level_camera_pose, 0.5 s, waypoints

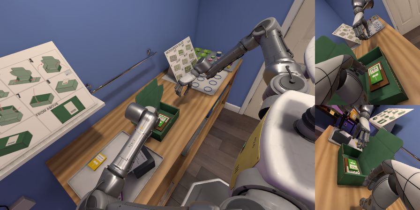R 138 639 764, -19 98 -8, -90 -21 -38, 27, tips 15 29 134, 25 72 136, 7 73 135, -11 72 131. L -64 633 514, -3 100 6, -38 5 -93, 104, tips 9 10 133, 24 -110 135, 7 -112 136, -11 -112 131. Base. Camera 762, -4 69 72, 100 5 0
R534660441481598492410479462027t500500500i500500500m500500500r500500500 L484658378497600506462505407104t500500500i500500500m500500500r500500500 B500500500

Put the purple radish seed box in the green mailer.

R535660441481598491410479462027i501500500m500501500 L462659335498600504496504400103t500499501i500498500
